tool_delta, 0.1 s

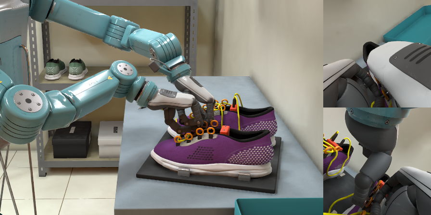R 81 461 1227, 42 91 2, 89 -41 -19, 0, tips 18 38 106, 19 51 108, 6 43 68. L 86 466 1252, -11 95 -28, -96 -3 26, 0, tips 18 -35 107, 19 -52 109, 7 -45 63. Base. Camera 555, 0 31 95, 100 -1 0

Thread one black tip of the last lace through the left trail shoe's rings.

R500500500t501510494i502491494m500500497 L500500500t500501500i500499500m500500500
